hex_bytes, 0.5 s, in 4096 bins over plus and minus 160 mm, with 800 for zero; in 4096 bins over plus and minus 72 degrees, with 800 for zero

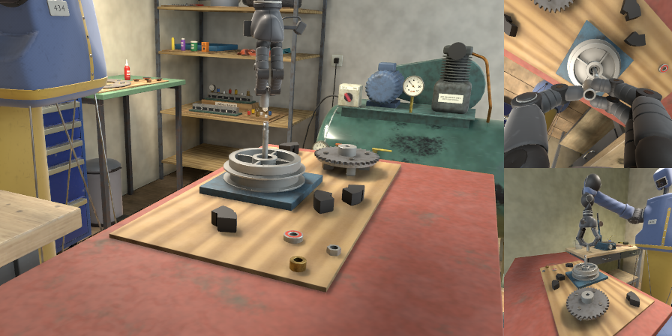R 32 154 1076, 0 100 0, 13 0 -99, 9, tips 0 -18 158, 15 14 160, -15 14 160. Camera 374, 1 29 96, 100 -3 0

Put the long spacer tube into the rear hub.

8068D286C8077FC84EFFF800800800800800800800800800
